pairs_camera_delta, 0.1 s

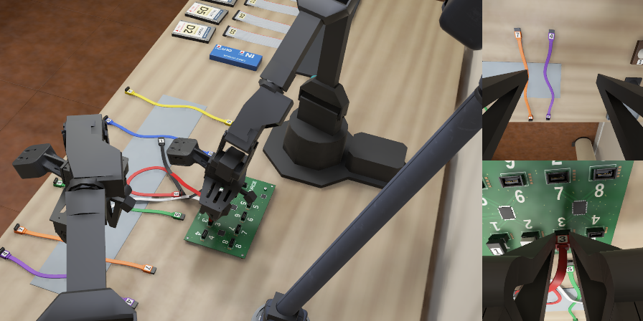R -50 99 1229, -25 65 72, -33 64 -69, 13. L -211 113 975, -6 74 67, -34 61 -72, 66. Camera 966, 7 -71 -70

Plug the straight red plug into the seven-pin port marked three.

R: grip=+15 | L: position x=+0 y=+0 z=+0
